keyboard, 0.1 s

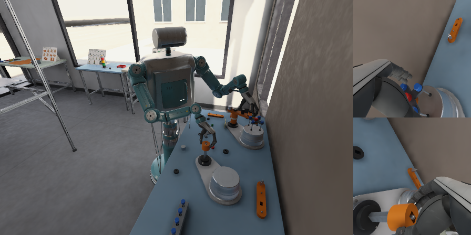R 164 694 805, -20 91 -36, 87 0 -49, 44, tips 15 16 124, 21 74 125, 4 74 125. L 464 599 1020, 0 100 0, -62 0 79, 96, tips 15 12 123, 21 -106 124, 4 -106 125. Base. Camera 852, -1 53 85, 100 3 0

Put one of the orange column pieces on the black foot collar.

R> f15 x15
